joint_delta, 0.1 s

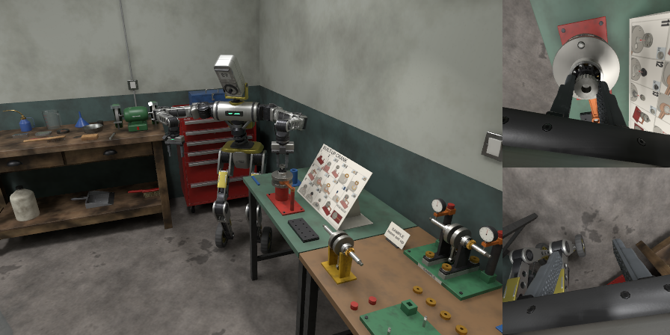R joints 63 80 -63 127 -94 92 -134, 329 -320 132, 0 0 -100, 0 -100 0, 70. L joints 90 47 -77 62 -96 101 -157, 547 373 201, 0 0 -100, -14 99 0, 30. Torso joints 379. Base. Camera 2115 587 850, -90 -22 -39, -23 97 -2

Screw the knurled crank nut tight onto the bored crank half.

L500500500501500500495484 B500500500
